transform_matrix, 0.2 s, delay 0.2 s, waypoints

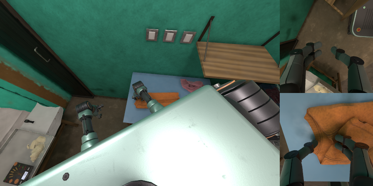R 447 -199 26, -1 -2 -100, -47 -88 2, 41, tips 0 -30 145, 12 29 147, -12 29 146. L 477 163 70, 14 -9 -99, -99 1 -14, 21, tips 0 20 145, 12 -19 147, -12 -19 147. Base. Head -28 62. Camera 110 -30 868, 41 -22 -88, -47 -88 0
right matrix: 0.882 -0.471 -0.006 0.447 -0.471 -0.882 -0.018 -0.199 0.003 0.019 -1.000 0.026; gripper: 0.041; thumb: 0.000 -0.030 0.145; index: 0.012 0.029 0.147; middle: -0.012 0.029 0.146
left matrix: -0.019 -0.990 0.140 0.477 -0.996 0.007 -0.089 0.163 0.088 -0.141 -0.986 0.070; gripper: 0.021; thumb: 0.000 0.020 0.145; index: 0.012 -0.019 0.147; middle: -0.012 -0.019 0.147
base: 0.000 0.000 0.000
head: -0.486 1.083

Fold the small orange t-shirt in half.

right matrix: 0.882 -0.471 -0.006 0.454 -0.471 -0.882 -0.018 -0.184 0.003 0.018 -1.000 0.035
left matrix: -0.022 -0.991 0.135 0.477 -0.997 0.012 -0.077 0.162 0.075 -0.137 -0.988 0.070; thumb: 0.000 0.020 0.146; middle: -0.012 -0.018 0.147
head: -0.484 1.083
